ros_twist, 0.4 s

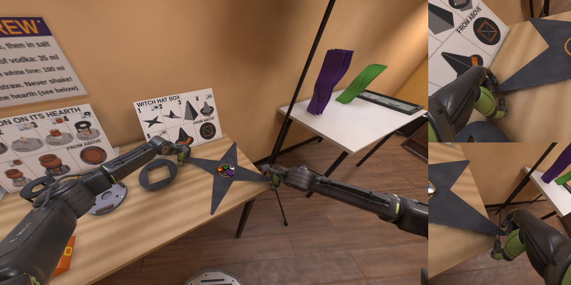R 469 -287 -1, 5 14 -99, 93 -37 0, 21, tips 17 22 106, 17 72 107, 6 43 74, -10 40 66, -21 39 60. L 623 116 -2, -5 -14 -99, -94 35 -1, 22, tips 16 -21 107, 17 -72 108, 6 -43 74, -10 -40 66, -22 -39 60. Base. Head -3 41. Camera 108 -5 576, 75 -4 -66, -5 -100 0

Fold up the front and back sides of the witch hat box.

right_twist: {linear: {x: 0.000, y: 0.000, z: -0.001}, angular: {x: 0.01, y: 0.01, z: 0.00}}
right_gripper: {position: 0.014}
right_thumb: {thumb_x: 0.001, thumb_y: 0.011, thumb_z: 0.000}
right_index: {index_x: 0.000, index_y: -0.011, index_z: 0.000}
right_middle: {middle_x: 0.000, middle_y: 0.000, middle_z: 0.000}
right_ring: {ring_x: 0.000, ring_y: 0.000, ring_z: 0.000}
right_little: {little_x: 0.000, little_y: 0.000, little_z: 0.000}
left_twist: {linear: {x: 0.000, y: 0.000, z: 0.000}, angular: {x: 0.00, y: 0.00, z: 0.00}}
left_gripper: {position: 0.014}
left_thumb: {thumb_x: 0.002, thumb_y: -0.012, thumb_z: 0.001}
left_index: {index_x: 0.002, index_y: 0.013, index_z: 0.000}
left_middle: {middle_x: 0.000, middle_y: 0.000, middle_z: 0.000}
left_ring: {ring_x: 0.000, ring_y: 0.000, ring_z: 0.000}
left_little: {little_x: 0.000, little_y: 0.000, little_z: 0.000}
cmd_vel: {linear: {x: 0.000, y: 0.000}, angular: {z: 0.000}}
head: {pan: 0.00, tilt: 0.00}
